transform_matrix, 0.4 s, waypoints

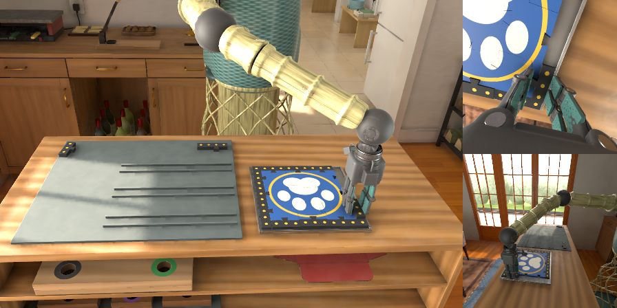R 819 278 40, 1 -1 -100, -9 100 -1, 33. Base. Camera 1680 -42 725, -85 -2 -53, -3 100 2
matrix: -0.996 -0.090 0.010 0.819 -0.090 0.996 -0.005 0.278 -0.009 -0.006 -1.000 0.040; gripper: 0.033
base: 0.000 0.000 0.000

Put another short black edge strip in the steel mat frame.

matrix: -0.995 -0.096 0.010 0.819 -0.096 0.995 -0.004 0.278 -0.010 -0.005 -1.000 0.039; gripper: 0.044
